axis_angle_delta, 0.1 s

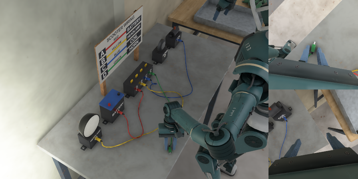R 370 -400 221, 20 -8 -98, -36 -93 0, 88. L 257 450 22, -17 26 -95, 84 54 0, 26. Base. Camera 38 1103 1133, 36 -58 -73, -85 -53 0

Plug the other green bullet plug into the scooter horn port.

left position: 0.0 0.0 -0.4; rotation: 0.16 -0.52 -0.84 0.1
base: 0.0 0.0 0.0
